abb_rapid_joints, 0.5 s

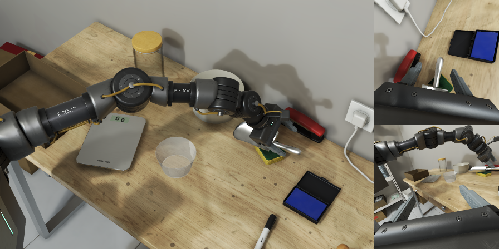R joints 44 38 -39 113 -47 24 -122, 460 -50 1006, -7 99 -7, 100 8 4, 110. L joints 100 21 -125 39 -35 14 -100, 856 352 959, 65 -6 -75, -55 -72 -42, 71. Torso joints 670. Camera 470 -540 2080, 7 66 -75, 99 -12 -1
T_ROB_R: MoveAbsJ [43.6,38.3,-39.2,113.4,-47.0,23.7,-122.0], vmax, fine, tool0;
T_ROB_R: g_MoveTo 110.0;
T_ROB_L: MoveAbsJ [99.5,21.1,-124.9,38.7,-35.2,14.2,-100.1], vmax, fine, tool0;
T_ROB_L: g_MoveTo 70.8;
Set_torso [670.2];

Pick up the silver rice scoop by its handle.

T_ROB_R: MoveAbsJ [43.6,38.3,-39.1,113.5,-47.0,23.7,-122.0], vmax, fine, tool0;
T_ROB_L: MoveAbsJ [92.4,13.7,-128.7,27.7,-29.8,9.8,-101.9], vmax, fine, tool0;
T_ROB_L: g_MoveTo 57.7;
